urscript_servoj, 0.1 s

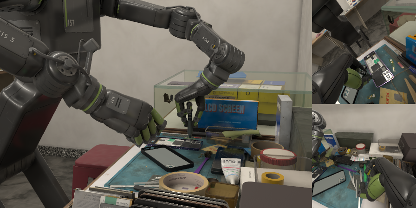R joints 104 86 -144 124 30 -6 93, 370 -243 135, 0 65 -76, 100 0 0, 16, tips 17 25 107, 17 69 108, 6 44 74, -10 40 66, -21 39 59. L joints 76 8 -101 63 -68 99 54, 407 54 85, -3 8 -100, 100 -4 -3, 1, tips 17 -34 124, 16 -56 126, 6 -45 62, -10 -44 55, -20 -38 54. Torso joints 451. Base. Camera 609 -901 349, -29 93 -21, 95 30 -1
servoj([1.8179, 1.4953, -2.5126, 2.1573, 0.5245, -0.0999, 1.6197]) # right
rq_move(213) # right
set_thumb([0.017, 0.025, 0.107]) # right
set_index([0.017, 0.069, 0.108]) # right
set_middle([0.006, 0.044, 0.074]) # right
set_ring([-0.010, 0.040, 0.066]) # right
set_little([-0.021, 0.039, 0.059]) # right
servoj([1.3261, 0.1380, -1.7668, 1.0911, -1.1858, 1.7243, 0.9345]) # left
rq_move(251) # left
set_thumb([0.017, -0.034, 0.124]) # left
set_index([0.016, -0.056, 0.126]) # left
set_middle([0.006, -0.045, 0.062]) # left
set_ring([-0.010, -0.044, 0.055]) # left
set_little([-0.020, -0.038, 0.054]) # left
set_torso([0.451])
set_base([0.000, 0.000, 0.0000])

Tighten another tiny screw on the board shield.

rq_move(212) # right
set_middle([0.006, 0.044, 0.073]) # right
set_little([-0.021, 0.040, 0.059]) # right
servoj([1.3359, 0.0966, -1.8008, 1.0912, -1.2390, 1.7747, 0.7991]) # left
rq_move(255) # left
set_thumb([0.018, -0.052, 0.118]) # left
set_index([0.020, -0.036, 0.118]) # left
set_little([-0.020, -0.038, 0.055]) # left
set_base([0.000, 0.000, 0.0001])
